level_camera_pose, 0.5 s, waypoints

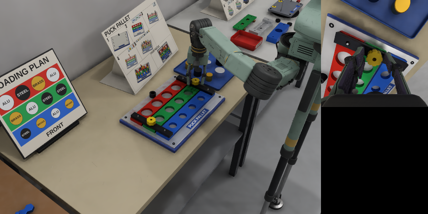R 163 913 1220, 0 100 0, 98 0 -20, 44. Base. Camera 985, 1 66 75, 100 -1 0
R541728555500600500598500480044 B500500500

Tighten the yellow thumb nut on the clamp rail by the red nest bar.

R541728555500600500598500480021
